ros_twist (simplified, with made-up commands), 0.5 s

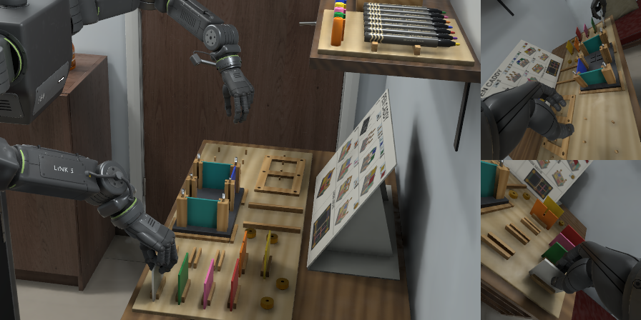R 442 -314 67, 0 0 -100, 100 0 0, 5, tips 13 29 104, 20 46 105, 5 48 105, -8 34 56, -18 33 50. L 504 234 161, 0 0 -100, -63 77 0, 32, tips 13 -17 104, 20 -61 105, 5 -62 106, -9 -34 55, -18 -32 50. Base. Camera 726 -1442 868, -11 89 -44, 99 14 4

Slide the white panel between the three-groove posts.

right_twist: {linear: {x: 0.000, y: 0.000, z: 0.007}, angular: {x: 0.00, y: 0.00, z: 0.00}}
right_gripper: {position: 0.000}
right_thumb: {thumb_x: 0.002, thumb_y: 0.016, thumb_z: -0.005}
right_index: {index_x: -0.001, index_y: -0.006, index_z: -0.002}
right_middle: {middle_x: -0.001, middle_y: -0.005, middle_z: -0.001}
right_ring: {ring_x: 0.000, ring_y: -0.001, ring_z: -0.003}
right_little: {little_x: 0.000, little_y: 0.000, little_z: -0.003}
left_twist: {linear: {x: -0.001, y: 0.000, z: 0.000}, angular: {x: 0.00, y: 0.00, z: 0.00}}
left_gripper: {position: 0.032}
left_thumb: {thumb_x: 0.000, thumb_y: 0.000, thumb_z: 0.000}
left_index: {index_x: 0.000, index_y: 0.000, index_z: 0.000}
left_middle: {middle_x: 0.000, middle_y: 0.000, middle_z: 0.000}
left_ring: {ring_x: 0.000, ring_y: 0.000, ring_z: 0.000}
left_little: {little_x: 0.000, little_y: 0.000, little_z: 0.000}
cmd_vel: {linear: {x: 0.000, y: 0.000}, angular: {z: 0.000}}
